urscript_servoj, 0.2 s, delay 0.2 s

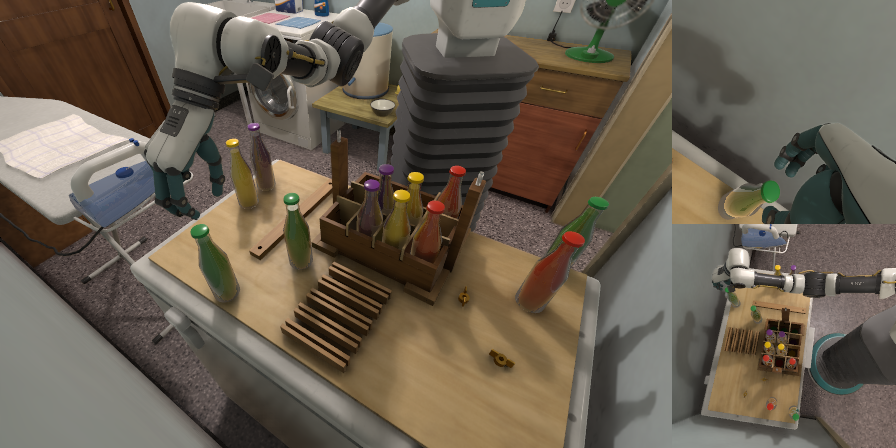R joints 54 35 56 14 -78 11, 585 -586 1107, -1 0 -100, 85 -53 -1, 39, tips 15 20 124, 24 74 125, 6 73 125, -10 40 66, -21 39 59. Torso joints 448. Base. Camera 974 -381 1425, -71 0 -70, 2 100 -3
servoj([0.9408, 0.6093, 0.9726, 0.2478, -1.3550, 0.1900])
rq_move(151)
set_thumb([0.015, 0.020, 0.124])
set_index([0.024, 0.074, 0.125])
set_middle([0.006, 0.073, 0.125])
set_ring([-0.010, 0.040, 0.066])
set_little([-0.021, 0.039, 0.059])
set_torso([0.448])
set_base([0.000, 0.000, 0.0000])

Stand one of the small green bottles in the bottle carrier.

servoj([0.9837, 0.5809, 0.7592, 0.1257, -1.1894, 0.3023])
rq_move(152)
set_thumb([0.015, 0.019, 0.124])
set_middle([0.006, 0.074, 0.125])
set_base([0.000, 0.000, 0.0001])
